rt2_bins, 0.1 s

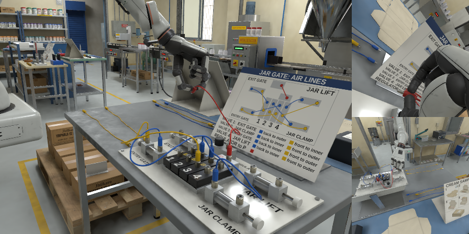R 667 -178 195, -5 -30 -95, 94 -34 6, 0, tips 24 52 155, 26 78 156, 9 64 89, -15 61 79, -31 60 72. Base. Camera -2 -849 390, 63 72 -29, 76 -65 2

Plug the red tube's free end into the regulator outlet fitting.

0 126 116 130 116 134 125 254 128 128 128 128 128 128 128 128 128 128 128 128 128 128 128 128 128 128
